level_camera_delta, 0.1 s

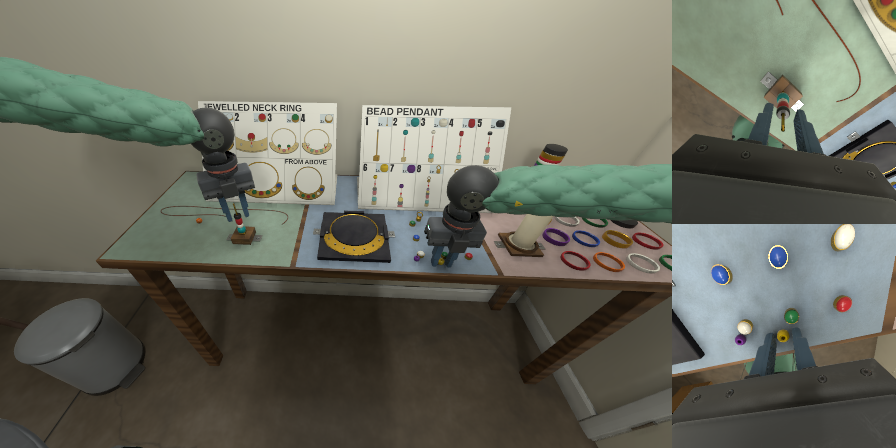R 258 474 406, 0 100 0, 100 0 -7, 24. L -249 401 500, 0 100 0, 89 0 45, 30. Head 7 41. Camera 488, 0 66 75, 100 0 0

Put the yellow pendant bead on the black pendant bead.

R500500500500500500485 L500500500500500500500
